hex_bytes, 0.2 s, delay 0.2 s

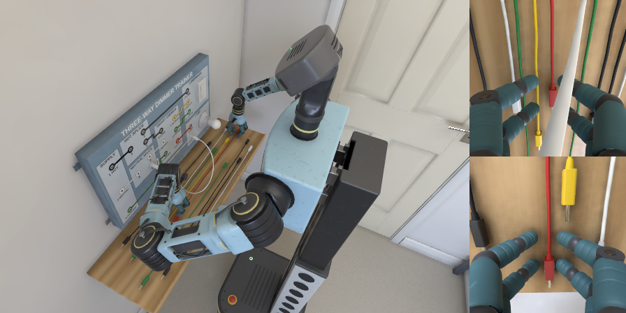R 56 1001 1090, -1 100 -2, -90 0 45, 20, tips 19 -18 131, 19 18 131, -19 18 131, -19 -18 131. L -186 969 605, 0 100 0, 90 0 -44, 20, tips 19 18 131, 19 -18 131, -19 -18 131, -19 18 131. Base. Camera 1016, 3 74 68, 100 -5 0

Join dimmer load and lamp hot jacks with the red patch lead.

800800800800800800D2A80080080080080080080080C8028008008007FC82E89A7F88557A5F118007BE7F480084E7ED80084E7ED8007A57ED800800800
